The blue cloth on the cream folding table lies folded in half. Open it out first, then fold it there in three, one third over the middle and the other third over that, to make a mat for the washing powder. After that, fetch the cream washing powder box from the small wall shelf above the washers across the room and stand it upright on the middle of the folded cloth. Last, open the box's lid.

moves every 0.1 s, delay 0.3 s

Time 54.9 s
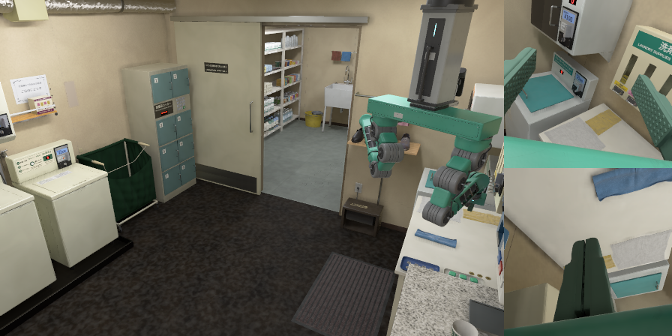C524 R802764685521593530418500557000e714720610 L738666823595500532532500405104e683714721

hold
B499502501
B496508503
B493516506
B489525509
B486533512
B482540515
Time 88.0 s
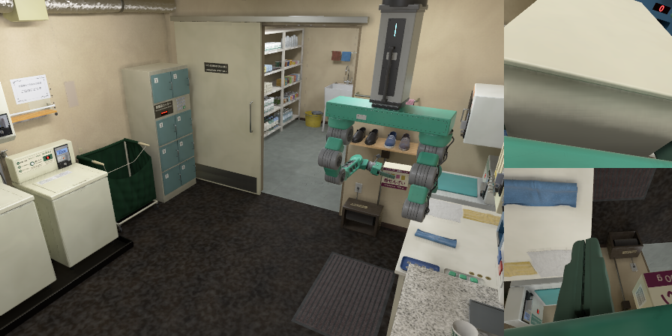C524 R752763716510593536404500526000e694721616 L731746770589518459458500409092e621723719

B505463490
B504471492
B503480494
B501489497
hold
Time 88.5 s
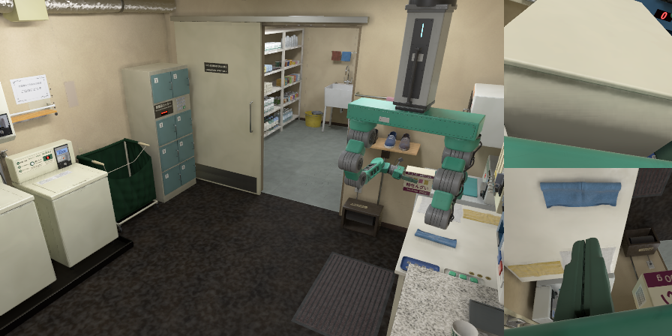C524 R777763699512593535405500531000e714721603 L759746754587518454454500411092e646723709

hold
hold
hold
hold
R500501500 L500501500
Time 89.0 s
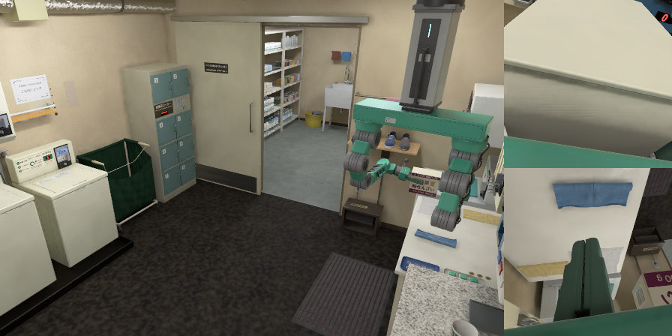C524 R782763696512593535405500532000e718721599 L764746751587518454453500412092e651723707

R500506500e500506500 L500506500e500506500
R500513500e500514500 L500513500e500514500
R500521500e500521500 L500520500e500521500
R500527500e500523500 L500526500e500524500
R500530500e499524499 L500528500e500525500
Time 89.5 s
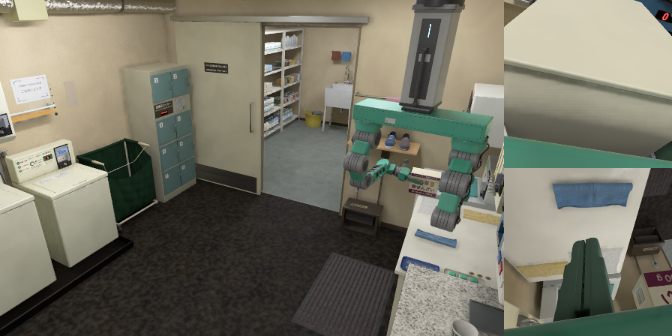C524 R782765696512593535405500532000e718721599 L764748751587518454453500412092e651724707

R500529500e499525499 L500528500e500525500
R500524500e500525500 L500524500e500525500
R500524500e500525500 L500524500e500525500
R500525500e500525500 L500524500e500525500
R500526500e500525500 L500525500e500525500
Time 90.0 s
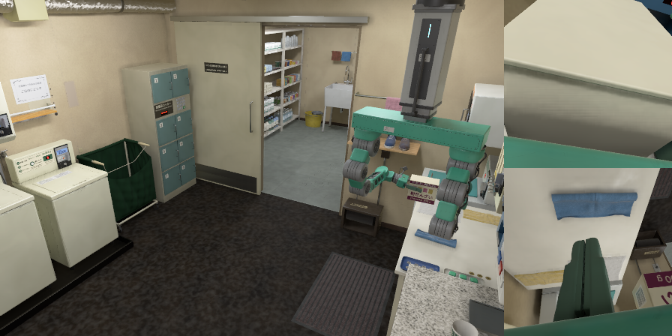C524 R782778695512593535405500532000e718732599 L764760751587518454453500412092e651735707

R500523500e500525501 L500523501e500524500
R500523500e500525500 L500523501e500525500
R500522500e500525501 L500521500e500525500
R500518500e501524501 L500517500e499524499
R501511500e501517501 L500511500e500516500
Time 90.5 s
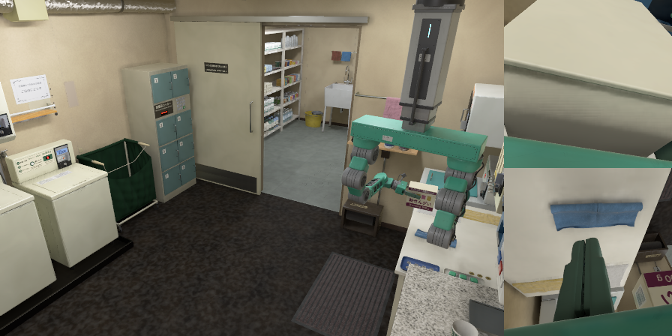C524 R782789695512593535405500532000e718744599 L764772751587518454453500412092e651747707

hold
hold
hold
hold
hold
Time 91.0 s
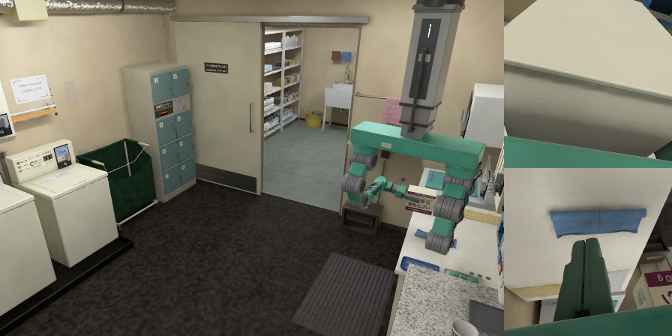C524 R782795695512593535405500532000e718753600 L764778751587518453453500412092e651755707

R501504503500501499500 L507506496500501500500
R502509505500502499500 L515514490
R505515508500503498500e508509499 L525524484500502500500e502502503
R507518510501505497500e505506501 L531530480500503499500e512507513
R508520512501505496500 L534534478500504499500
R507520512501505496500 L536535477500505500500
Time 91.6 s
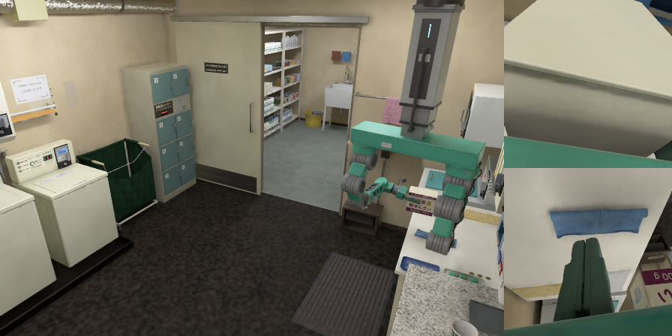C524 R782797696513593535406501533000e719753599 L767781749586518453452500412092e652756708

R507521513501505495500 L535537477500504500500
R507522513501506496500 L534537478500504500500
R508523513501506496500 L528537481
R509524514501506496500 L522537486500502500500
R509526514501507495500 L512537492
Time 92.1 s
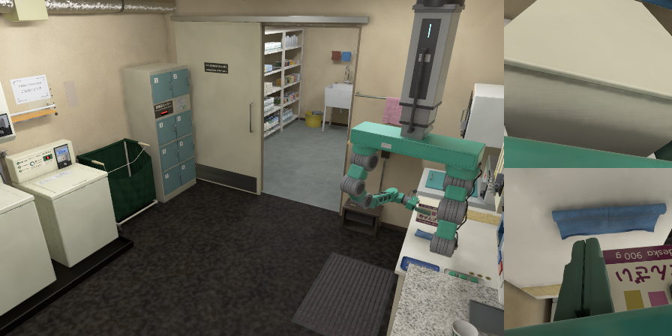C524 R786806702522591534409506541000e724757599 L783797739583517447446500416092e660759715

R509526515501507495500 L505534497
R507521512500505496500 L501527500
R505515508500504497500 L500520500
R504510506 L500514500
R503508505501502498500 L500512500
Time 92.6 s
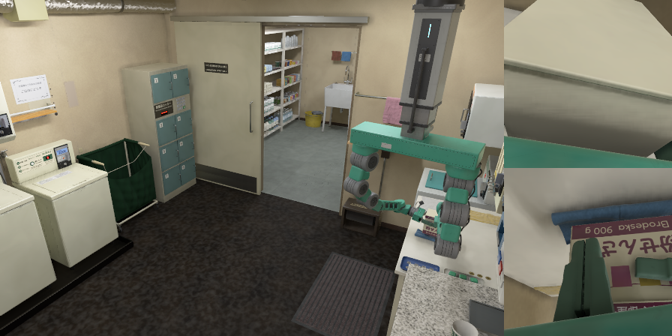C524 R790818708532589533415512551000e730761602 L792814733582517445444500417092e670762721

R502508504 L500511500
R502507503500502499500 L500509501
R502504502 L500506500
hold
hold
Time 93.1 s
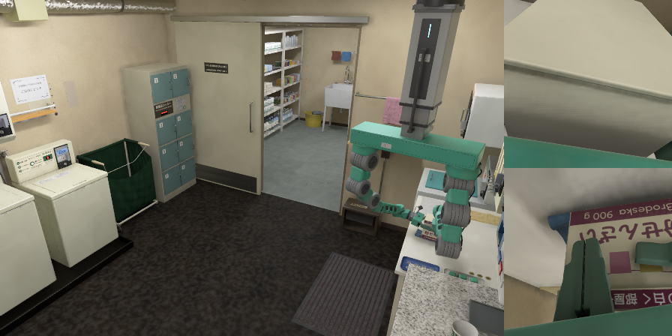C524 R791824712537587532418515555000e733763604 L792822733582517445444500417092e673763723

hold
hold
hold
L500500500500500501512
hold
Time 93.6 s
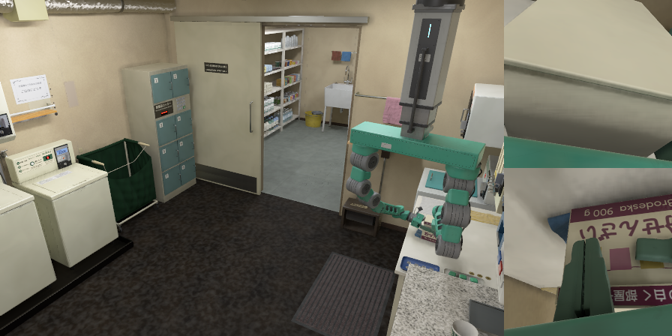C524 R792825712537587531418515556000e733764605 L792824733582517445444500417092e674763723

hold
hold
hold
hold
hold
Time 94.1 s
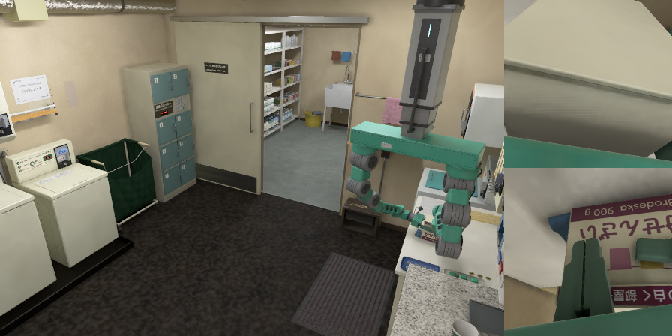C524 R792825712537587531418515556000e733764605 L792824733582518445444500417092e673763723

hold
hold
hold
hold
hold
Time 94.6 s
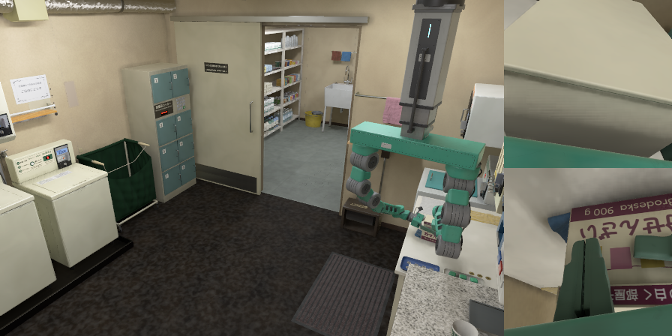C524 R792825712537587531418515556000e733764605 L792823733582518445444500417104e673763723

hold
hold
hold
R503499505
R507498510
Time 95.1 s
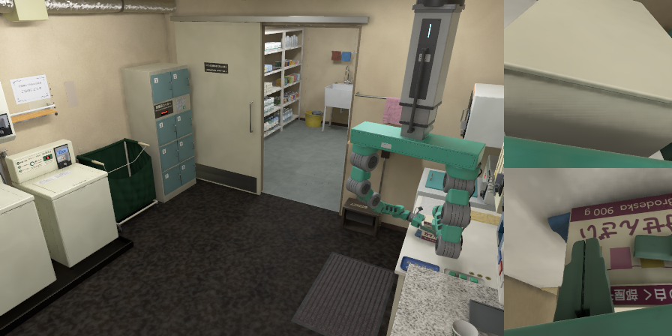C524 R792825712537587531418515556000e733764605 L792824733582518445444500417104e673763723

R510497514
R509496514
R506491509
R503485504
R501481501
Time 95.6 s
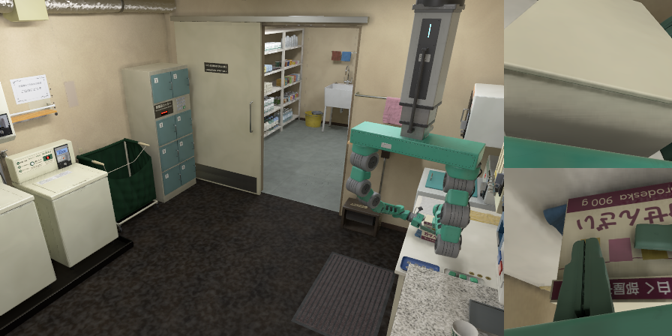C524 R794824716537587531418515556000e734765608 L792824733582518445444500417104e673763723

R500479501
R501475503
R503471505
R506468509
R509467513
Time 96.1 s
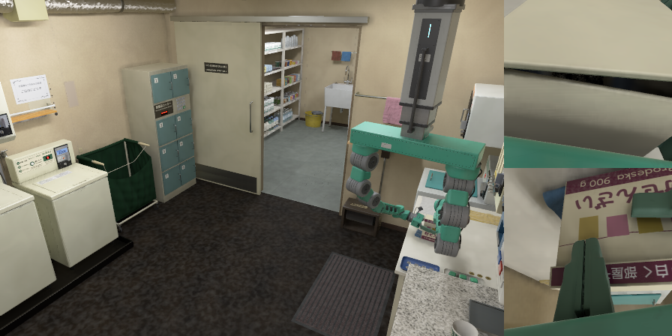C524 R796816718537587531418515556000e735766611 L792824733582518445444500417104e673763723

R513468518
R515471521
R517475524
R518479526
R520485528
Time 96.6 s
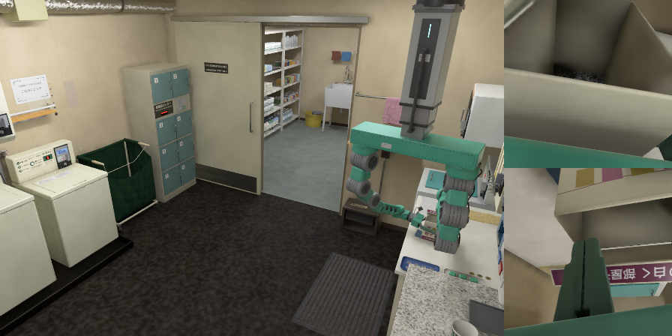C524 R799801723537587531418515556000e738767618 L792824733582518445444500417104e673763723

R521490529
R519494527
R516497523
R510499514
hold
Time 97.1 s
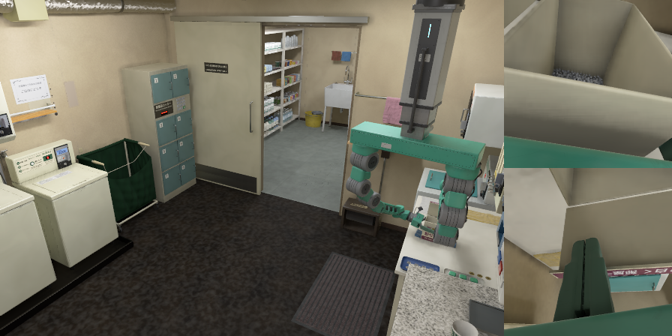C524 R808793736537588531418515556000e745768634 L792824733582518445444500417104e673763723

hold
hold
hold
hold
R499501500
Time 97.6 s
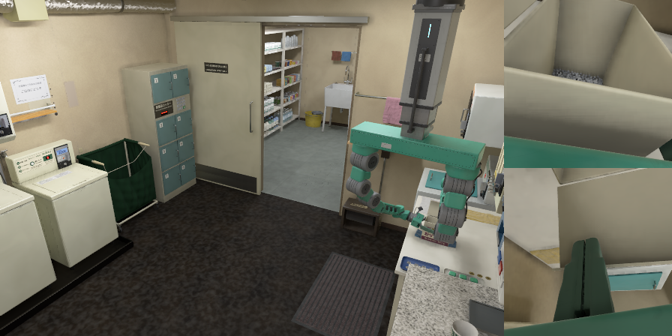C524 R812793741537587531418515556000e748768641 L792824733582518445444500417104e673763723

hold
hold
hold
hold
hold
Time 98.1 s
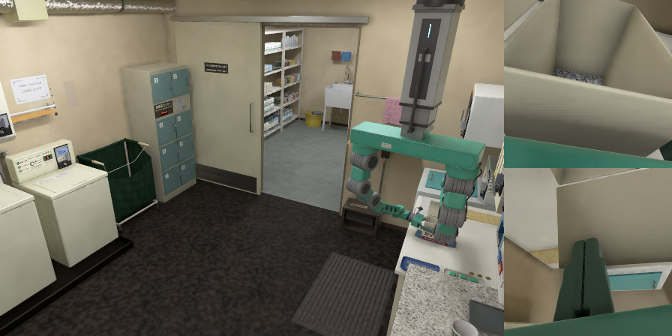C524 R811793741537587531418515556000e748768641 L792824733582518445444500417104e673763723

R495499493500500500540 L492498505
R489498485500500500540 L484496511
R482498475500500500540 L474495518
R478498469500500500540 L469494522
R477497466500500500540 L466492525
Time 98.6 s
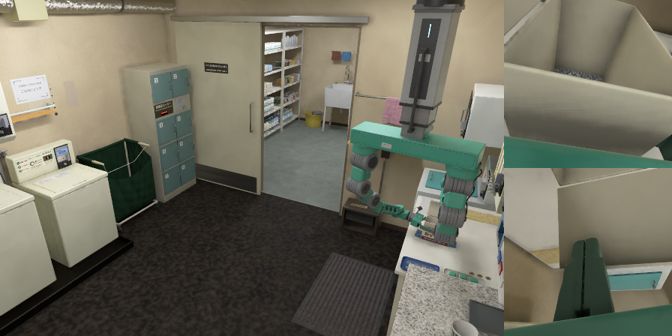C524 R811793740538587531418515556000e748768640 L791823734582518445444500417104e673763723

R476497466500500500540 L465492524
R477497466500500500535 L466493524
R477497467 L467493523
R481498472 L472494520
R486499479 L479495514
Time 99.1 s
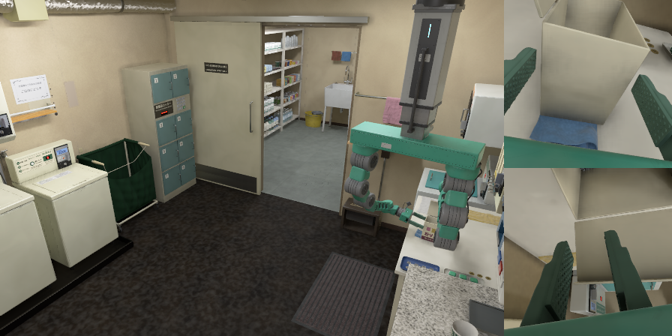C524 R800792725537587531418515556038e741767625 L775820745582518445444500417104e665763721

R492499489 L489497508
R497499496
hold
hold
hold
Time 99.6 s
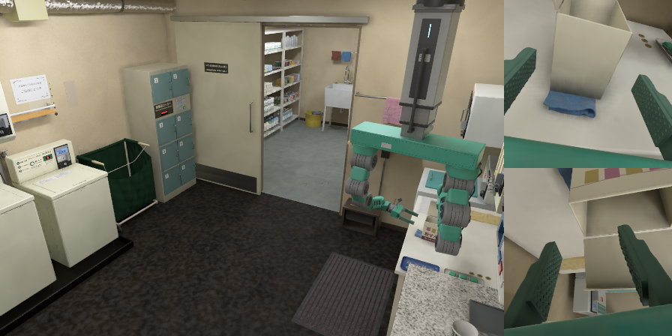C524 R793791714537587531418515555060e736764611 L764818752582518445444500417104e662763720

L500500500
hold
hold
hold
hold
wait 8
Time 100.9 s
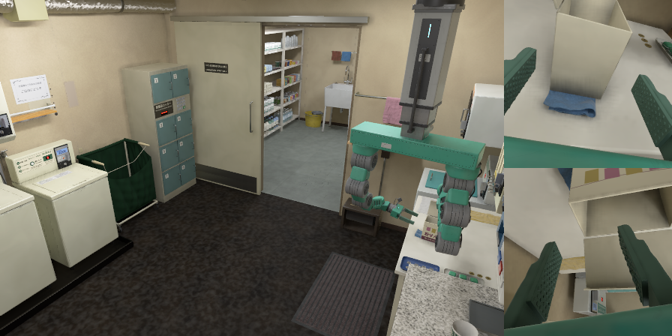C524 R793791714537587531418515555060e736764611 L764818752582518445444500417104e662763720

hold
hold
hold
hold
hold
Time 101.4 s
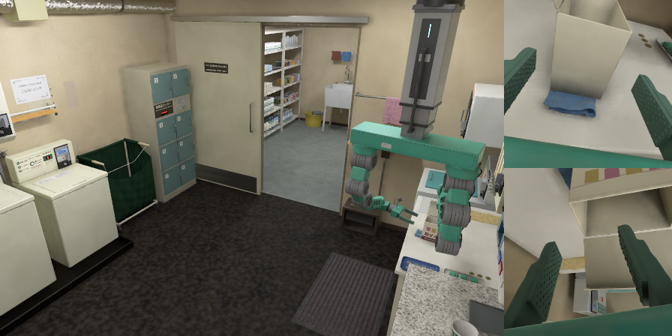C524 R793791714537587531418515555060e736764611 L764818752582518445444500417104e662763720

done
